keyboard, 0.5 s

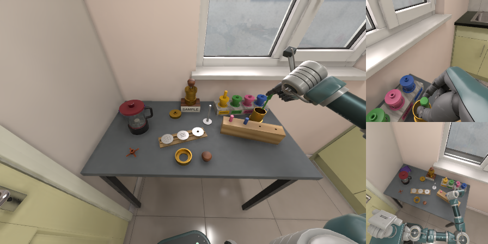R 405 295 490, -16 77 62, 97 1 24, 6, tips 16 31 125, 16 59 126, 6 43 71, -9 41 63, -22 40 57. Base. Head -13 44. Camera 515, 0 70 72, 100 0 0

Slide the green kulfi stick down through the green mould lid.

> a52 r5 w103 q7 x6 thumb 0 4 -2 index 1 -4 -1 little 0 0 1
